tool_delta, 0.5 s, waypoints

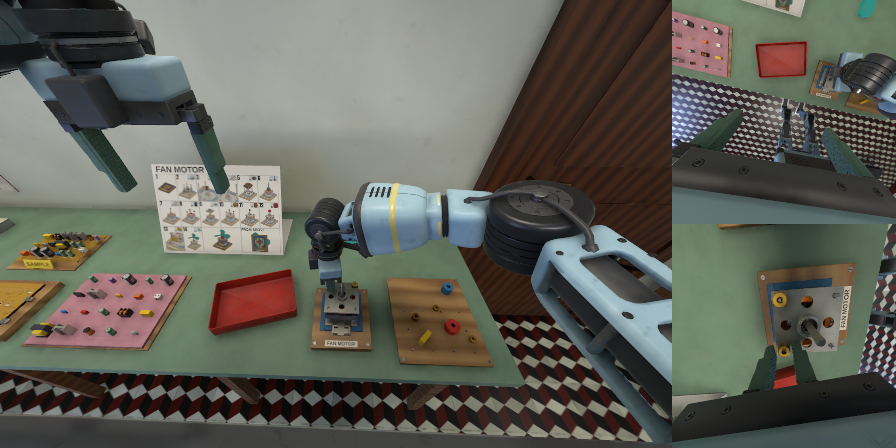R -16 498 329, 1 100 0, 12 -1 -99, 23. L -201 144 239, 0 100 0, 100 0 -3, 110. Base. Head 2 42. Camera 608, 0 67 74, 100 0 0

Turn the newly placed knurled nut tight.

R500500499501501372500 L500501500500500500500 B500500500
